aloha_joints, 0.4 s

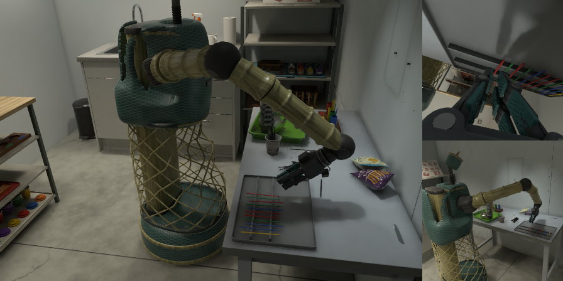R joints 112 36 29 79 -49 -99 4, 684 -444 82, -74 -14 -66, 22 -97 -3, 11. Torso joints 591. Base. Camera 874 -1502 778, -37 82 -45, 92 39 -4
[1.956, 0.632, 0.507, 1.372, -0.857, -1.736, 0.079, 0.10, 0.591, 0.000, 0.000, 0.000]

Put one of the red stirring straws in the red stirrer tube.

[1.917, 0.603, 0.476, 1.318, -0.835, -1.805, 0.086, 0.10, 0.592, 0.000, 0.000, 0.000]
